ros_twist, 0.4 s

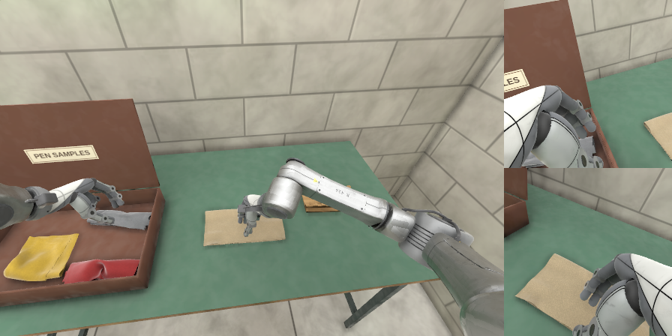R 513 -32 904, -18 30 -94, 98 7 -17, 35, tips 14 25 134, 25 76 136, 7 76 135, -11 43 72. L 518 308 1034, 0 -42 -91, -100 -1 0, 34, tips 14 -25 135, 25 -76 135, 7 -76 136, -11 -44 71. Base. Camera 134 -9 1511, 72 -9 -69, -12 -99 0

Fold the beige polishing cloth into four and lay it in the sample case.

right_twist: {linear: {x: 0.037, y: 0.205, z: -0.065}, angular: {x: -0.49, y: 0.12, z: 0.14}}
right_gripper: {position: 0.035}
right_thumb: {thumb_x: 0.000, thumb_y: 0.000, thumb_z: 0.000}
right_index: {index_x: 0.000, index_y: 0.000, index_z: 0.000}
right_middle: {middle_x: 0.000, middle_y: 0.000, middle_z: 0.000}
right_ring: {ring_x: 0.000, ring_y: 0.000, ring_z: 0.000}
left_twist: {linear: {x: 0.000, y: 0.001, z: 0.000}, angular: {x: 0.00, y: 0.00, z: 0.00}}
left_gripper: {position: 0.035}
left_thumb: {thumb_x: 0.000, thumb_y: 0.000, thumb_z: 0.000}
left_index: {index_x: 0.000, index_y: 0.000, index_z: 0.000}
left_middle: {middle_x: 0.000, middle_y: 0.000, middle_z: 0.000}
left_ring: {ring_x: 0.000, ring_y: 0.000, ring_z: 0.000}
cmd_vel: {linear: {x: 0.000, y: 0.000}, angular: {z: 0.000}}
